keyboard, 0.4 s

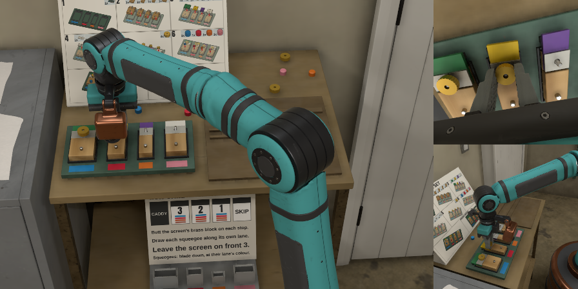R -247 1160 1285, 0 100 0, 100 0 8, 24. Camera 1211, 0 69 73, 100 1 0

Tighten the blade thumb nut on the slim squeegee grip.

> e47 x24
